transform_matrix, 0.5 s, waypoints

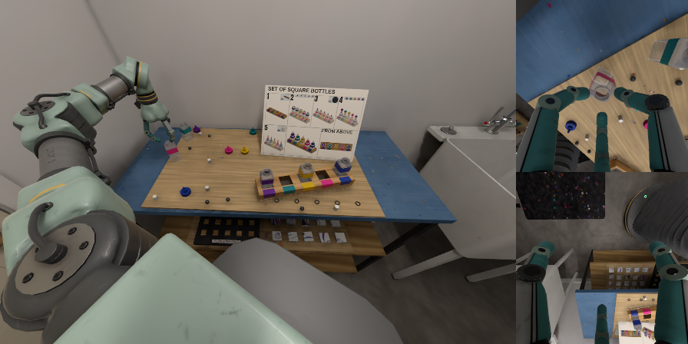R 334 -419 279, 0 0 -100, 0 100 0, 142, tips 0 -82 147, 71 41 147, -71 41 147. L 387 685 134, -1 0 -100, 86 52 -1, 42, tips 0 29 147, 25 -15 146, -26 -15 146. Base. Head 32 47. Camera 91 44 558, 57 36 -73, 54 -84 0
right matrix: -1.000 0.002 -0.001 0.334 0.002 1.000 0.000 -0.419 0.001 0.000 -1.000 0.279; gripper: 0.142; thumb: 0.000 -0.082 0.147; index: 0.071 0.041 0.147; middle: -0.071 0.041 0.147
left matrix: -0.517 0.856 -0.008 0.387 0.856 0.517 -0.004 0.685 0.001 -0.009 -1.000 0.134; gripper: 0.042; thumb: 0.000 0.029 0.147; index: 0.025 -0.015 0.146; middle: -0.026 -0.015 0.146
base: 0.000 0.000 0.000
head: 0.565 0.820

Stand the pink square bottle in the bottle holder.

right matrix: -1.000 0.002 -0.001 0.334 0.002 1.000 0.001 -0.419 0.001 0.001 -1.000 0.279
left matrix: -0.517 0.856 0.001 0.387 0.856 0.517 0.003 0.685 0.002 0.002 -1.000 0.108; middle: -0.025 -0.015 0.146
